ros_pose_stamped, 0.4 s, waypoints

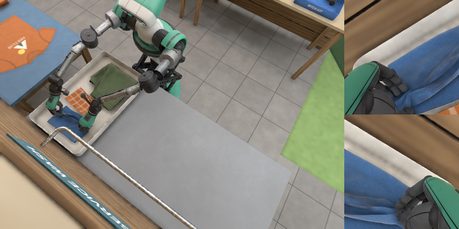R 779 -107 46, 1 17 -99, 99 11 3, 0, tips 16 49 120, 20 59 126, 3 56 125, -12 51 121, -27 53 109. L 730 67 25, 16 -15 -98, -98 -11 -14, 28, tips 15 -26 124, 21 -68 125, 4 -71 125, -12 -69 122, -28 -71 109. Base. Camera 749 725 1234, -34 -23 -91, -66 75 6
right_pose: {position: {x: 0.7789, y: -0.1071, z: 0.0457}, orientation: {x: -0.664, y: -0.743, z: -0.067, w: 0.055}}
right_gripper: {position: 0.0000}
right_thumb: {thumb_x: 0.0156, thumb_y: 0.0495, thumb_z: 0.1197}
right_index: {index_x: 0.0202, index_y: 0.0593, index_z: 0.1259}
right_middle: {middle_x: 0.0034, middle_y: 0.0560, middle_z: 0.1247}
right_ring: {ring_x: -0.0123, ring_y: 0.0509, ring_z: 0.1213}
right_little: {little_x: -0.0275, little_y: 0.0528, little_z: 0.1091}
left_pose: {position: {x: 0.7297, y: 0.0666, z: 0.0254}, orientation: {x: 0.738, y: -0.666, z: 0.108, w: 0.002}}
left_gripper: {position: 0.0284}
left_thumb: {thumb_x: 0.0150, thumb_y: -0.0261, thumb_z: 0.1239}
left_index: {index_x: 0.0211, index_y: -0.0684, index_z: 0.1248}
left_middle: {middle_x: 0.0041, middle_y: -0.0706, middle_z: 0.1247}
left_ring: {ring_x: -0.0125, ring_y: -0.0691, ring_z: 0.1217}
left_little: {little_x: -0.0277, little_y: -0.0712, little_z: 0.1089}
base: {forward: 0.0000, left: 0.0000, turn_left: 0.000}

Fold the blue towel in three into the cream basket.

right_pose: {position: {x: 0.7790, y: -0.1070, z: 0.0457}, orientation: {x: -0.664, y: -0.743, z: -0.067, w: 0.055}}
right_thumb: {thumb_x: 0.0196, thumb_y: 0.0741, thumb_z: 0.1046}
right_index: {index_x: 0.0195, index_y: 0.0358, index_z: 0.1157}
right_middle: {middle_x: 0.0045, middle_y: 0.0466, middle_z: 0.1195}
right_ring: {ring_x: -0.0123, ring_y: 0.0508, ring_z: 0.1213}
right_little: {little_x: -0.0274, little_y: 0.0528, little_z: 0.1091}
left_pose: {position: {x: 0.7322, y: 0.0669, z: 0.0253}, orientation: {x: 0.736, y: -0.666, z: 0.120, w: -0.015}}
left_gripper: {position: 0.0204}
left_thumb: {thumb_x: 0.0146, thumb_y: -0.0300, thumb_z: 0.1247}
left_index: {index_x: 0.0211, index_y: -0.0636, index_z: 0.1256}
left_middle: {middle_x: 0.0041, middle_y: -0.0651, middle_z: 0.1255}
left_ring: {ring_x: -0.0124, ring_y: -0.0645, ring_z: 0.1217}
left_little: {little_x: -0.0277, little_y: -0.0666, little_z: 0.1089}
base: {forward: 0.0000, left: -0.0001, turn_left: 0.000}
